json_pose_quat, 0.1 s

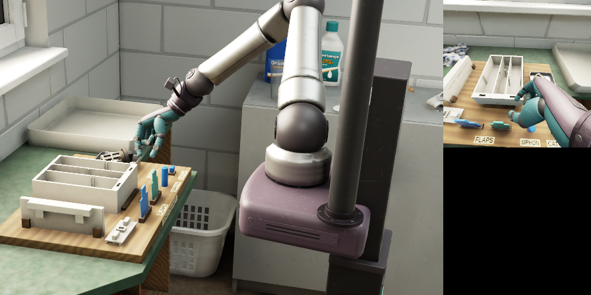R 500 -165 141, -5 54 -84, 98 -12 -13, 14, tips 15 26 125, 15 67 126, 7 44 75, -10 40 67, -22 39 59. Base. Camera -169 1258 819, 28 -88 -39, -95 -32 4
{"arm": {"position": [0.500, -0.165, 0.141], "rotation": [0.229, -0.729, -0.623, -0.164], "gripper": 0.014, "thumb": [0.015, 0.026, 0.125], "index": [0.015, 0.067, 0.126], "middle": [0.007, 0.044, 0.075], "ring": [-0.010, 0.040, 0.067], "little": [-0.022, 0.039, 0.059]}, "base": [0.000, 0.000, 0.000]}

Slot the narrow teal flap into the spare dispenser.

{"arm": {"position": [0.472, -0.143, 0.138], "rotation": [0.273, -0.667, -0.650, -0.241], "gripper": 0.013, "thumb": [0.015, 0.027, 0.124], "index": [0.015, 0.067, 0.125], "middle": [0.006, 0.044, 0.074], "ring": [-0.010, 0.040, 0.066], "little": [-0.021, 0.040, 0.059]}}
